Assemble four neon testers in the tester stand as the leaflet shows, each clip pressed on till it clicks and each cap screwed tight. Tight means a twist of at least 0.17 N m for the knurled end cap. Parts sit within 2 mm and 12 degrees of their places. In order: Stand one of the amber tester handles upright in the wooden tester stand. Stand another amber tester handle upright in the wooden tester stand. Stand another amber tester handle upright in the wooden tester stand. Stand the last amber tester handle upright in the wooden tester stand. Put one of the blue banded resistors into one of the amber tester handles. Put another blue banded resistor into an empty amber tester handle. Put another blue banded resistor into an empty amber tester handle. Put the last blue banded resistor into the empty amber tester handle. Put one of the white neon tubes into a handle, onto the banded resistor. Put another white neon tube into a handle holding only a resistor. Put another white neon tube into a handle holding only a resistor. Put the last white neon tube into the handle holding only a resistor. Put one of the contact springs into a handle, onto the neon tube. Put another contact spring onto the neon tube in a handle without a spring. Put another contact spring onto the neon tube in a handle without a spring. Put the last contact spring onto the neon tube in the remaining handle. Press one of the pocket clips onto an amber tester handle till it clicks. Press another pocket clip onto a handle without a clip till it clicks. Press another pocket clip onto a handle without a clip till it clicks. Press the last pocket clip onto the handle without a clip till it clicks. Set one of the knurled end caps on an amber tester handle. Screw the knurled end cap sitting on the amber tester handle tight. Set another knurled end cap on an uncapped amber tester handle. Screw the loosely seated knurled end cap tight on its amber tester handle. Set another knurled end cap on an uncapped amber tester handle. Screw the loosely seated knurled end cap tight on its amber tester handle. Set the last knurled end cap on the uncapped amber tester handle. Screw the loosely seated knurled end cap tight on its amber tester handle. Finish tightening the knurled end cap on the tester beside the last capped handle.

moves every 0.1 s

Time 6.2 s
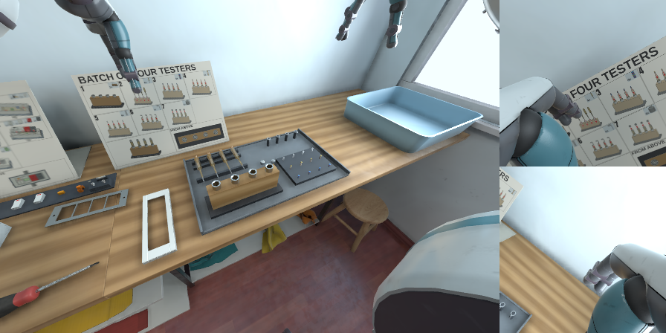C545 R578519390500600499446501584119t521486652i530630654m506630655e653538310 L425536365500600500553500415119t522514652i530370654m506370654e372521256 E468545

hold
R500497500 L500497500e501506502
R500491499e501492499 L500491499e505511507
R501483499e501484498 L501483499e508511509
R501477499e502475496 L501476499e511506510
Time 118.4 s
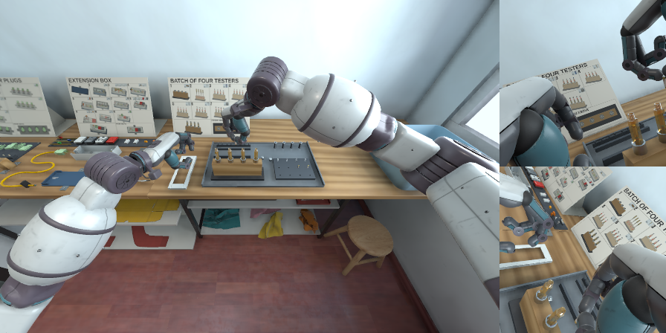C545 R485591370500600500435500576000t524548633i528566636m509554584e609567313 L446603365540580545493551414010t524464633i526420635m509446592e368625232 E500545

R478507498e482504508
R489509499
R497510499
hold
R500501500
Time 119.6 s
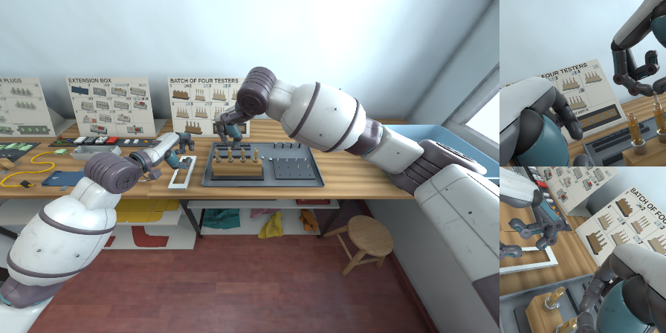C545 R481596370499600500435500576000t524548633i528566636m509554584e605570314 L446603365540580545493551414010t524464633i526420635m509446592e368625231 E500545

R500506501
R500505500
hold
hold
hold
R500499500t500502499i500498499
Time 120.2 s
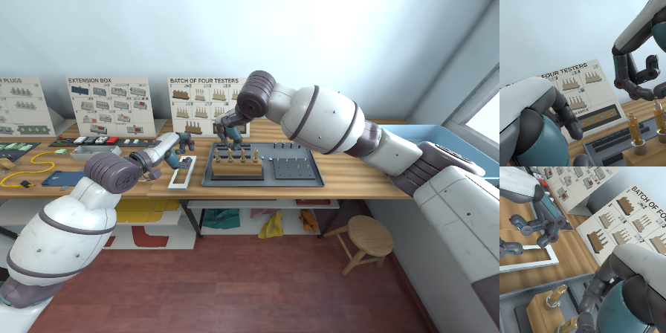C545 R481597370499600500435500576000t524548633i528566636m509554584e605571314 L446603365540580545493551414010t524464633i526420635m509446592e368625232 E500545

R500498500t500499500i500499500
Ri500501500
R500497500t500499500
R504493500t500497500i499506500m500500504
R511489501t500493500i499508500m500500506
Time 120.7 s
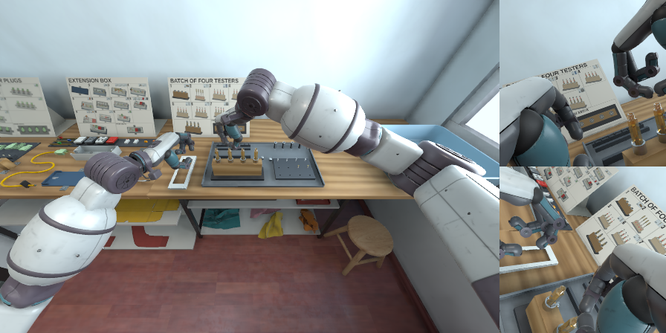C545 R481596370499600500435500576000t524546633i528568636m509554585e605570314 L446603365540580545493551414010t524464633i526420635m509446592e368625231 E500545

R523490502i499508500m500500507
R534494503t500497500i499504500e527494487
R545497505m500501503e535494481
R553497506e540495476
R556497505e541496473
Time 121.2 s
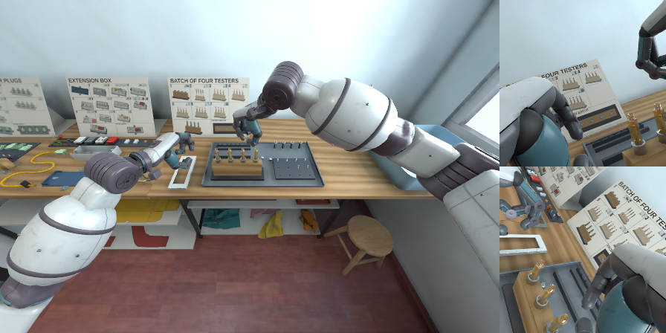C545 R499593372499600500435499576004t524541633i526576636m509554592e619568306 L446603365540580545493551414010t524464633i526420635m509446592e368625231 E500545

R556499505e539496472
R555502505e537496471
R554506506e533498471
R551517506e529502471
R548526507e526505471
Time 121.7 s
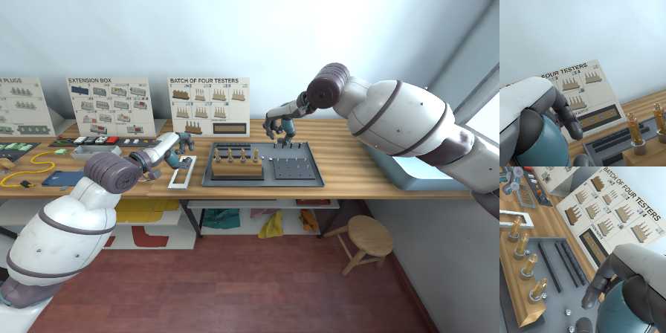C545 R527595375499600500435499576004t524541633i526576636m509555592e637567292 L446603365540580545493551414010t524464633i526420635m509446592e368625232 E500545

R545534506e523507472
R543535506e521507473
R541537506e518508474
R539536506e516506476
R531535504
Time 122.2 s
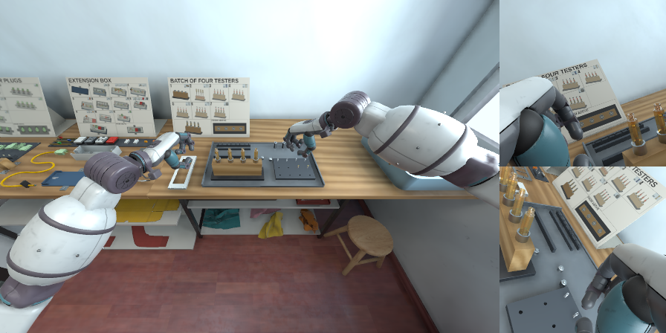C545 R548613378499600500435499576004t524541633i526576636m509555592e647570279 L446603365540580545493551414010t524464633i526420635m509446592e368625232 E500545

R522532503
R510524501
R504516501
R500507500
hold
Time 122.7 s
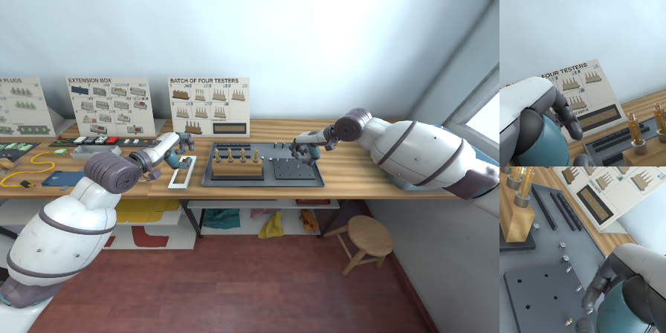C545 R554623379499600500435499576004t524541633i526576636m509555592e649573275 L446603365540580545493551414010t524464633i526420635m509446592e368625231 E500545

hold
hold
R498505499
R496509497
R496512497
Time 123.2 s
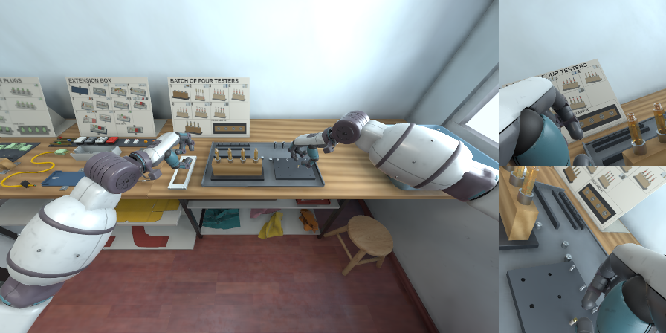C545 R553626378499600500435499576004t524541633i526576636m509555592e648574275 L446603365540580545493551414010t524464633i526420635m509446592e368625231 E500545

R498510498
R499509499
R499508500
hold
R500502500
